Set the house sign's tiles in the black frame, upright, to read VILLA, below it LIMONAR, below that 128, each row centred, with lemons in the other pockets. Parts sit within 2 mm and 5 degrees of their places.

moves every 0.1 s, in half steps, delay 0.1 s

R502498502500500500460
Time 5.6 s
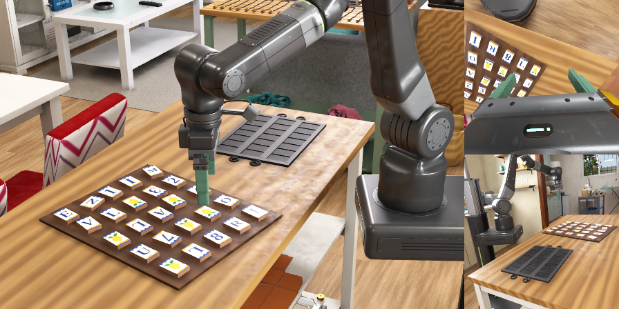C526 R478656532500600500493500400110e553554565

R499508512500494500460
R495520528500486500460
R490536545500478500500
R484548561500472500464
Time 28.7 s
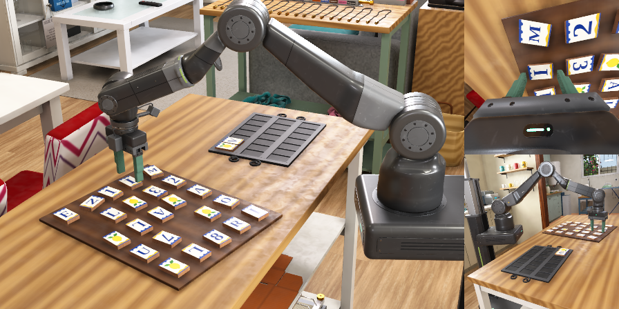C526 R424704638500600500572500430063e499598608

hold
hold
hold
R500510500
R500522502
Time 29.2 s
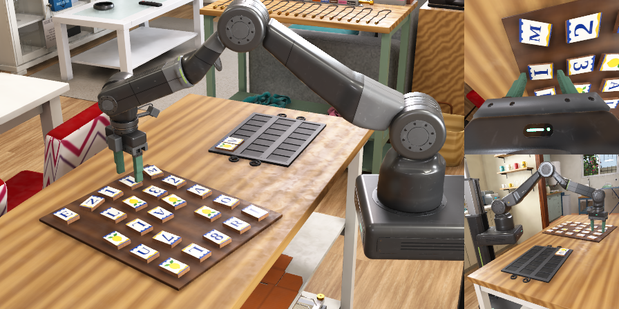C526 R424704638500600500572500430063e498598608

R502522502
R502514500
hold
hold
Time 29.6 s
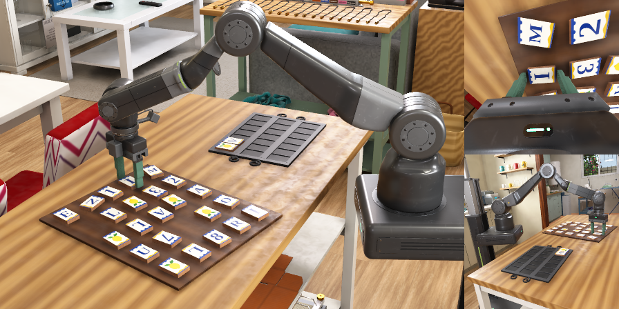C526 R424708638500600500572500430063e497601608

R502498500
hold
hold
hold
R502498498500500500478
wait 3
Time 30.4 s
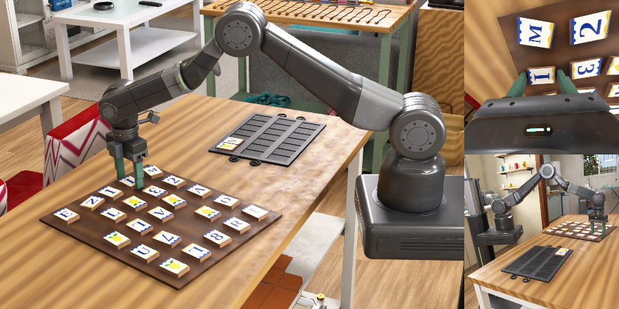C526 R424708638500600500572500430063e497601608

hold
hold
R502490500
R502478500
R508468505
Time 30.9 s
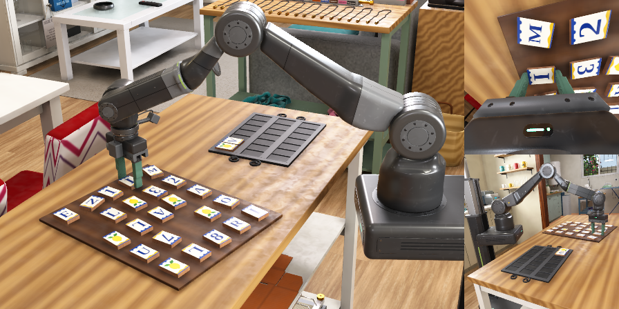C526 R424708638500600500572500430054e497601608

R519462516500496500500
R531464531500492500500
R546470545500492500500
R559478556500492500500
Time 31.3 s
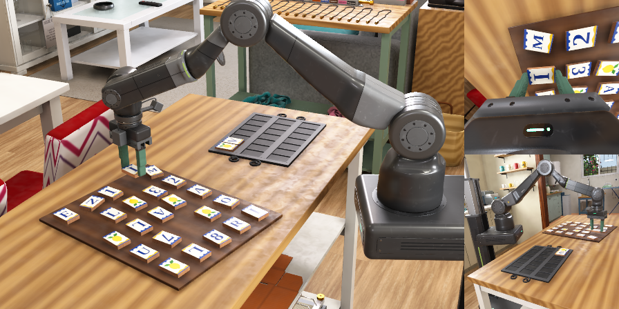C526 R427701642500600500574500432054e501595610

R568486565500492500500
R572492569500494500500
R571496571500494498500
R571498571502492498500
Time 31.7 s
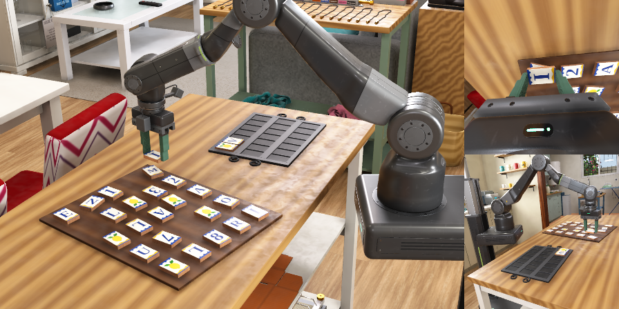C526 R441698656500600499577500437054e509587618

R574498569502492500500
R574498569500492500500
R574496569500494500500
R572498569500494500500
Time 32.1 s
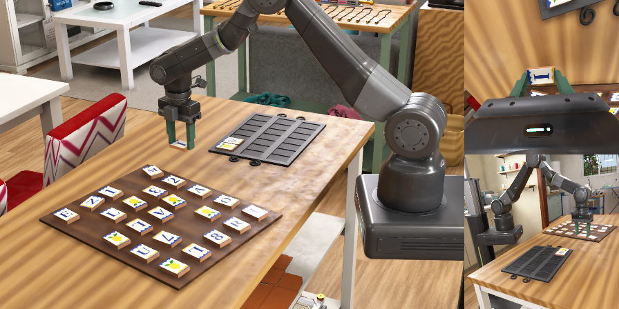C526 R457697672500600500581500441054e516583627

R572498569500492500500
R571498571500492500500
R571498571502494500500
R572500567500494498500
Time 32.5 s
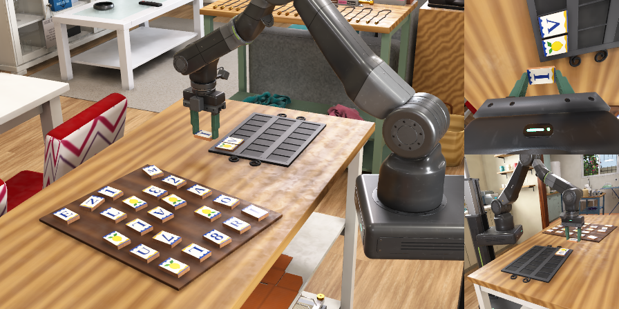C526 R473698688500600499584500446054e523581636

R568504563498492498500
R559510556498492500500
R550518547498492500500
R541522536498494500500
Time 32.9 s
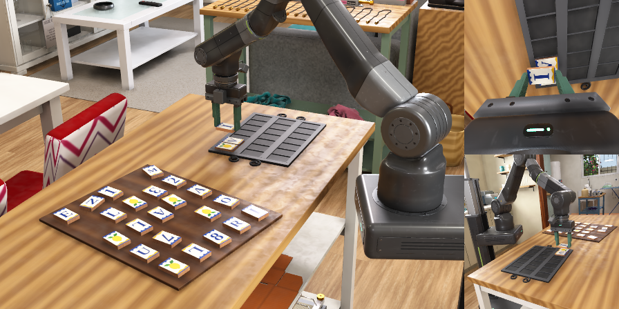C526 R487699702500600498587499451054e529581645

R530524525498494500500
R519520514498496500500
R509514507498498500500
R504506502498498500500
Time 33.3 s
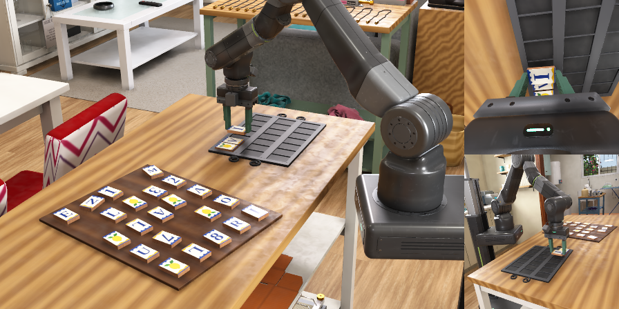C526 R494704708501600496589498455054e531585651

hold
hold
hold
R504510498
R504522498502500500500
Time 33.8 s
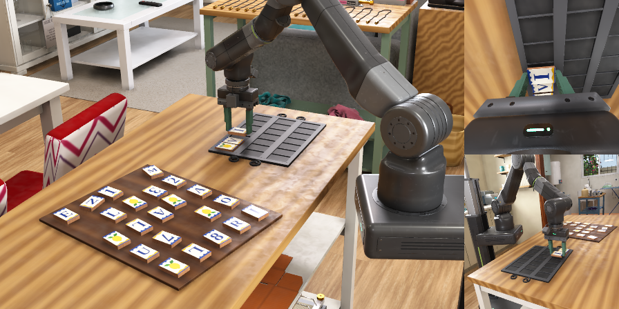C526 R494705709501600495589497455054e530586652

R502518500
R500506502504500500500
R502502500506500501500
R502502498508500501500
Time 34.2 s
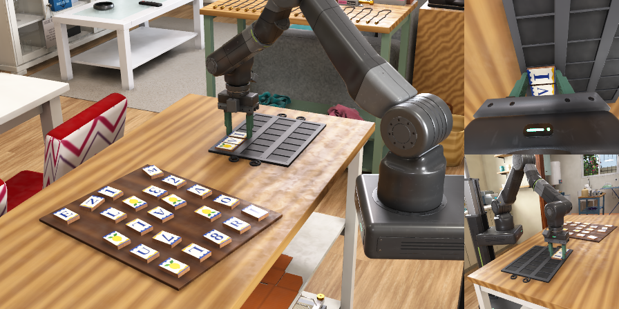C526 R494709709501600496590498456054e529587653

hold
hold
hold
R502500498500500500510
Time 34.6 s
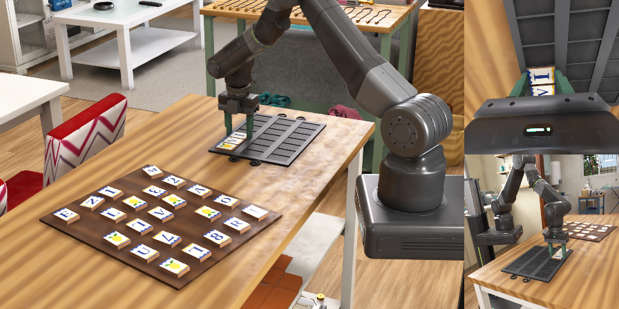C526 R494709709500600500590500456054e529587652

R502500498502500500509
hold
hold
R500498498500500500500
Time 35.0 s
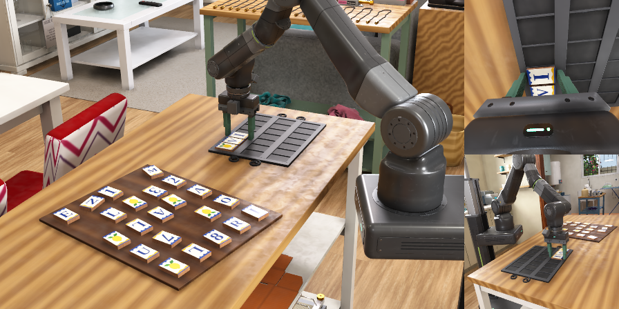C526 R495710709500600500590500456063e529587652

hold
R502490498
R502476498
R497464492
R486458477500502500500
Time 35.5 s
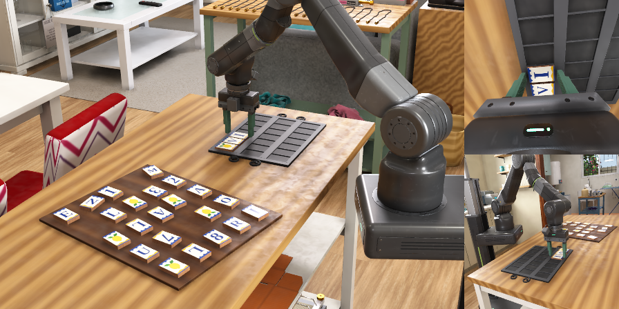C526 R494706709500600500590500456063e530585651

R474460457500504500500
R462468440500506500500
R453476425
R444484412500504500500
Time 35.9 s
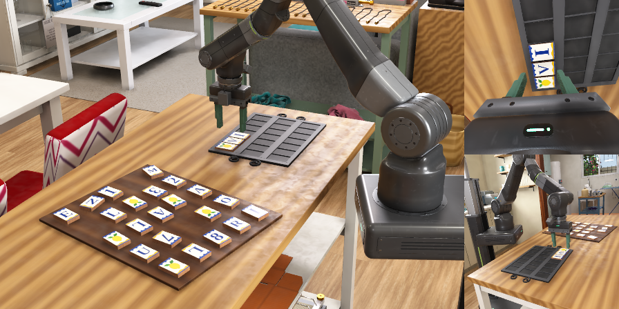C526 R487699699500600500588500453063e530580644

R441490408500504500500
R441496406498504500500
R441498406498504502500
R441498406500504502500
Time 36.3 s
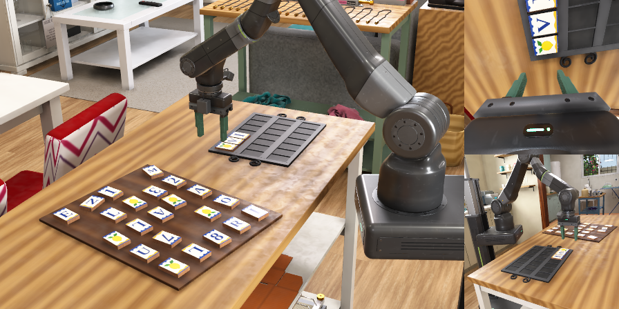C526 R474698679501600500587500450063e524577632

R439498406500504500500
R439498406500504500500
R441498408500504500500
R441498408498504502500
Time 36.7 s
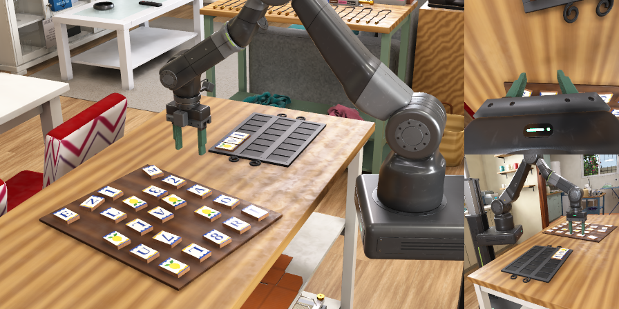C526 R460697658501600500585500447063e518577620

R439498408498504502500
R439498406500504500500
R439498406500506500500
R441500408
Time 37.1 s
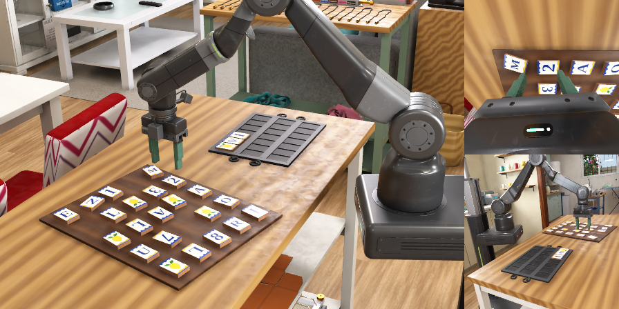C526 R446697638501600500583500445063e512580609

R441500408500504502500
R441498408500504502500
R442500410500504500500
R444504414498504500500
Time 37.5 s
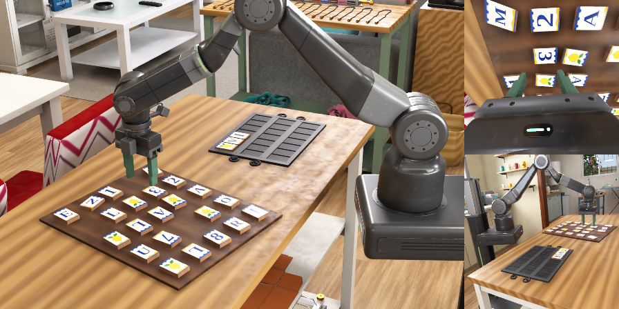C526 R433697617500600500581500442063e507585598

R451510425498504500500
R460514436500504502500
R469518451500504502500
R477520464500504500500
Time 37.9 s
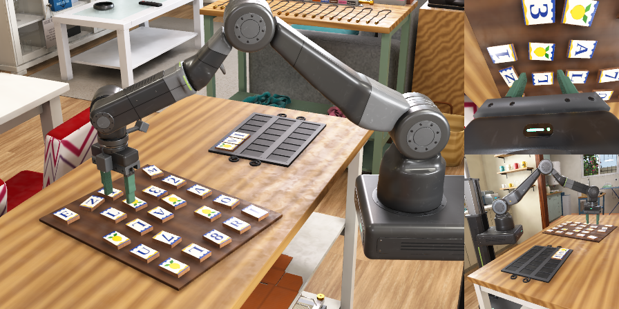C526 R422700602500600500579500439063e501592589

R486518479
R493510489500502502500
R498504496
hold
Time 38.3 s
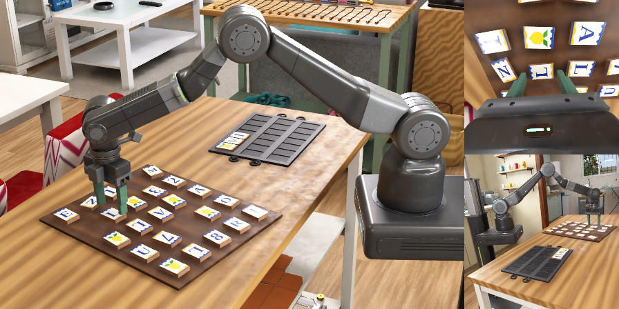C526 R419704597500600500578500438063e498597586

hold
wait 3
R502498502
R504498504
hold
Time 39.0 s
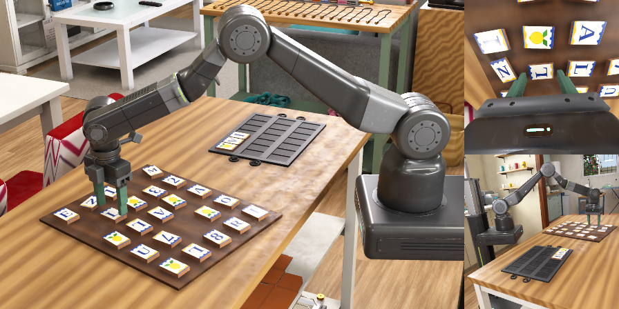C526 R419704597500600500578500438063e498597586

hold
hold
R500512498
R498522500
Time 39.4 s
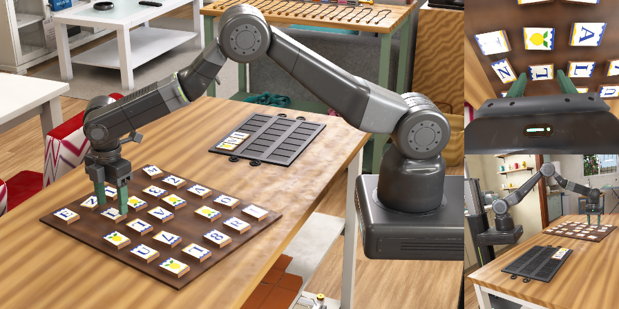C526 R419704598500600500578500438063e498597586

R500522500
R502514500
hold
hold
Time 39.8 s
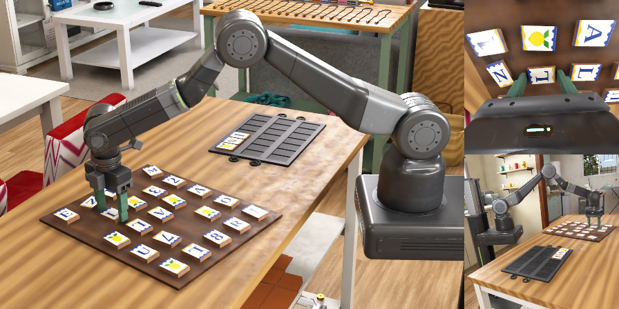C526 R419709598500600500578500438063e496600586

hold
R502498500500500500478
hold
hold
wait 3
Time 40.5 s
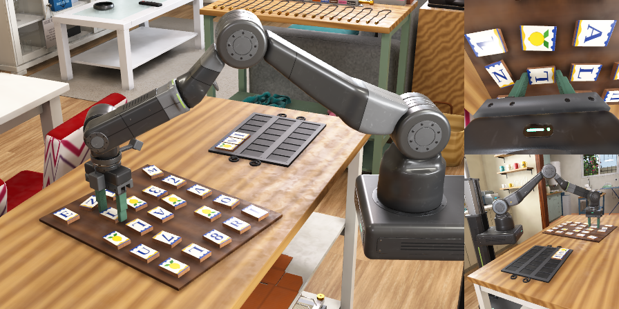C526 R419709598500600500578500438055e496600586

R502492500
R502478500
R505466509
R514462521500498500500
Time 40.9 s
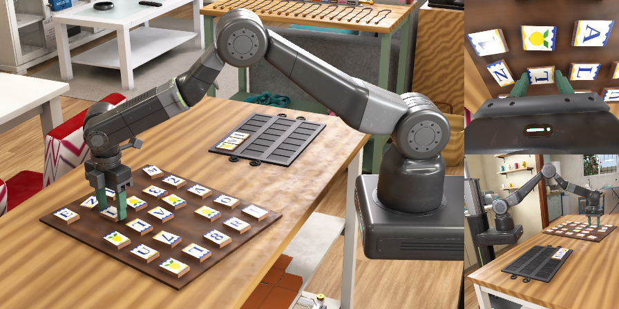C526 R419707598500600500578500438054e497599586

R528464541498496500500
R541470558498496500500
R549478573500496500500
R556484584502496500500
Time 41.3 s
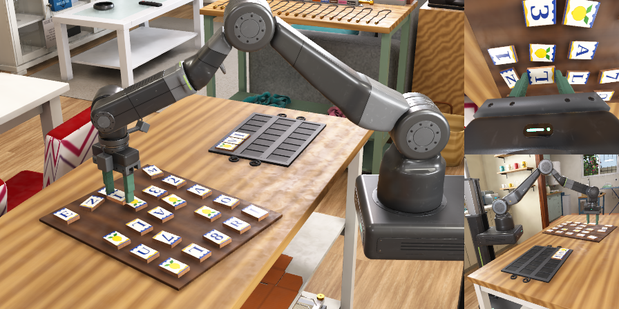C526 R424700606500600499579500439054e502591591

R562490590500496500500
R563496593500496500500
R562498590500496498500
R562498590502496498500
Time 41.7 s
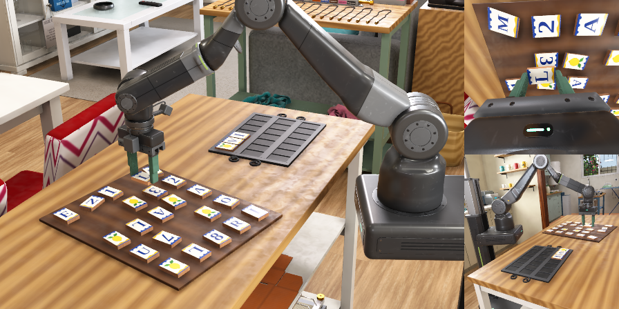C526 R437698625500600499581500442054e508584601

R562500590502496500500
R562498590500496500500
R562498590500496500500
R562498590500496500500
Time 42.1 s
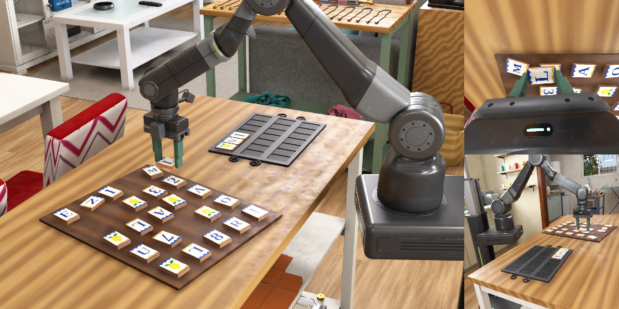C526 R450698645500600500583500444054e513580612

R562498590502496500500
R562498590502496500500
R562498588500496498500
R562498588500496498500
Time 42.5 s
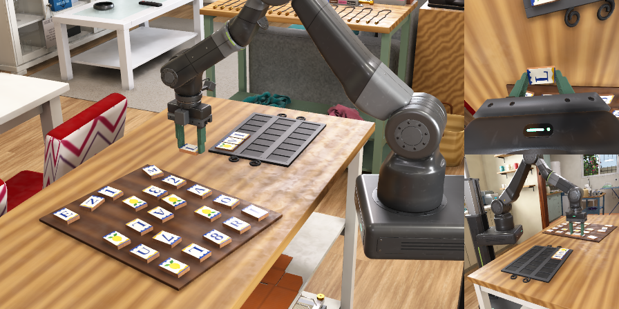C526 R464698666500600500585500447054e519578623

R560498588502496500500
R560498590502496500500
R562498590500496500500
R562498588500496500500
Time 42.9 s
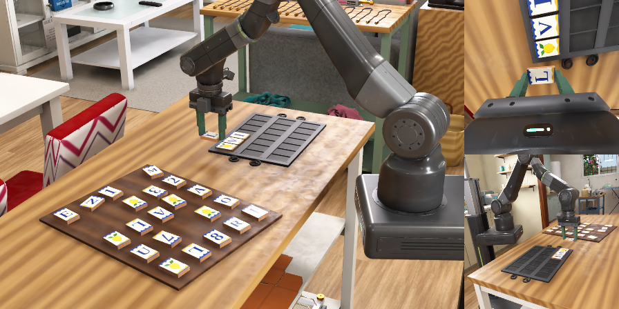C526 R477698686500600500587500450054e525578635

R560500586
R556504582500496500500
R551512571498496500500
R542520560498496500500
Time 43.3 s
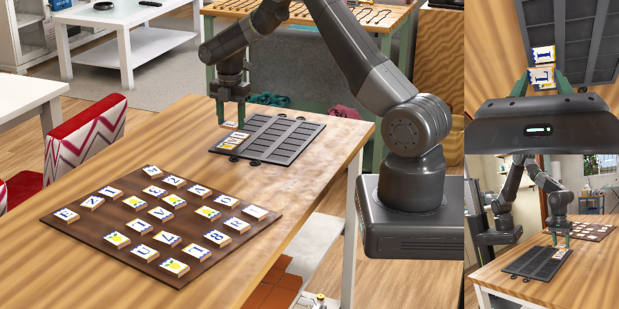C526 R490698705500600499588500452054e531581646

R534522547498496500500
R525524533498496500500
R516520520498498500500
R509514509
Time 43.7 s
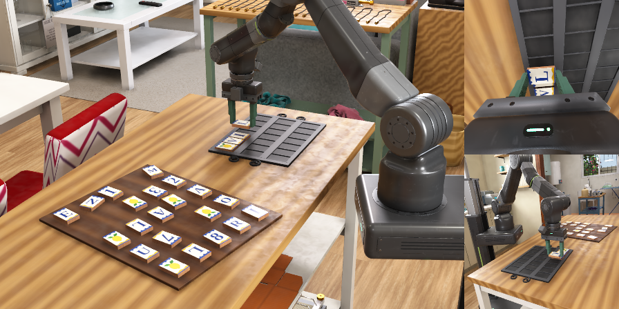C526 R498704716500600497589498455054e533586655

R506506503498500500500
hold
hold
hold
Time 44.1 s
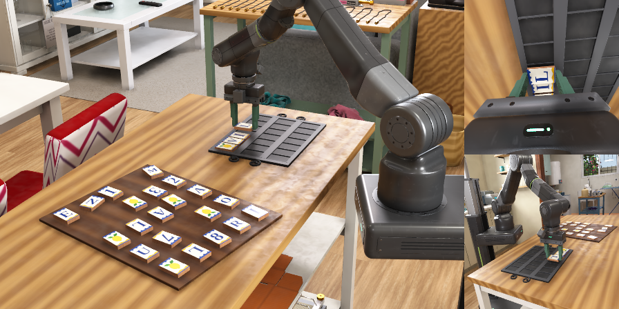C526 R499706718500600495590497455054e533589657

hold
hold
R501498494
hold
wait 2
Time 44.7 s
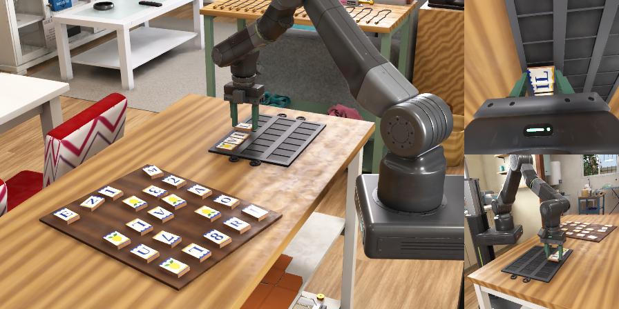C526 R499706717500600495590497455054e533588657

R502510500
R502520500502500500500
R502516502
R502504502504500500500
R502502500506500501500
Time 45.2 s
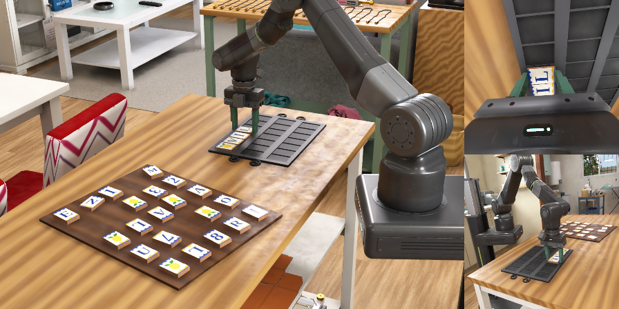C526 R499709718501600496590498456054e532590658

R502502498508500501500
R502500498506500501500
hold
hold
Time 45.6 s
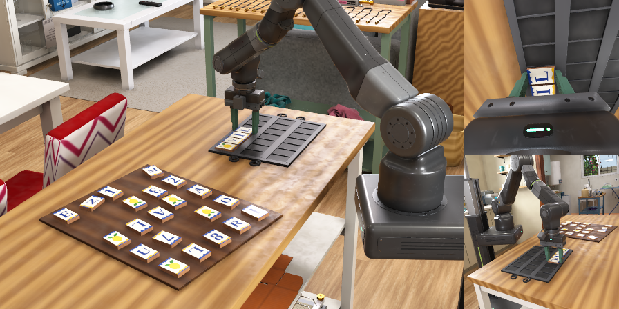C526 R499710718500600501590500455054e532589657

R500500498500500500510
R500500498500500500509
hold
hold
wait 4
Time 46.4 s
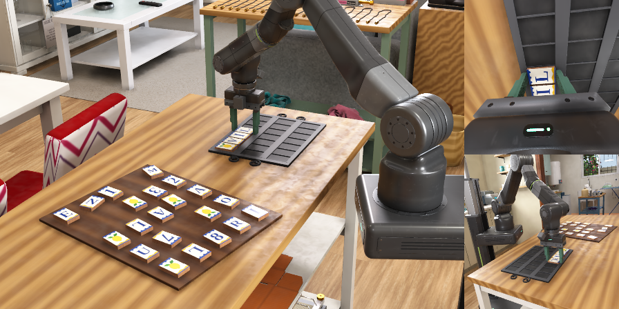C526 R499710718500600500590500455063e532589657

R502496498
R502484498
R500468496
R496460483500502500500
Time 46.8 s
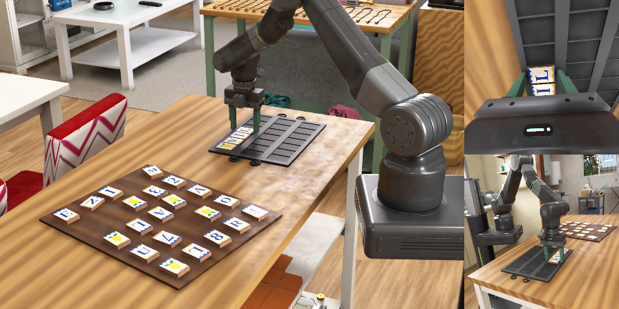C526 R499708718500600500590500455063e532589656

R487458467500504500500
R477462448500506500500
R471472431500506500500
R464482416500504500500
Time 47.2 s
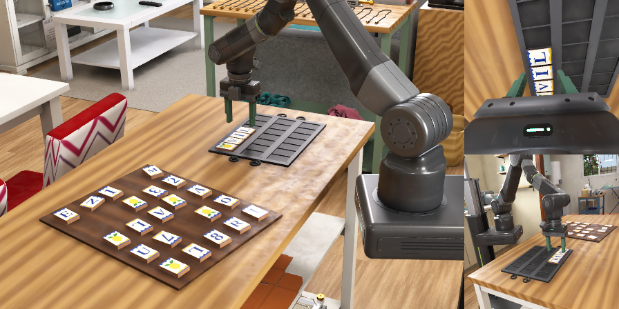C526 R495700709500600500588500452063e533582650

R461486408500504500500
R457492405500506500500
R457496405498506500500
R459498406498504502500
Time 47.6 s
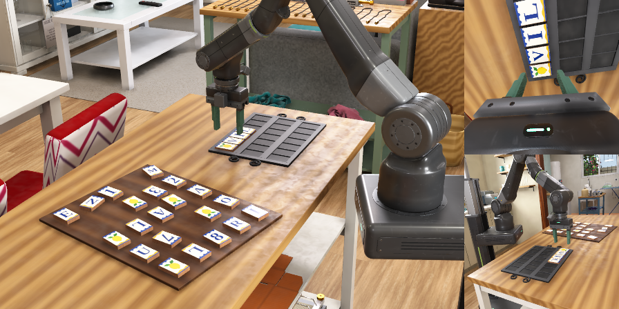C526 R485698690501600501586500449063e530576638

R459500406500504502500
R459498404500506500500
R457498403
R459498406498504500500
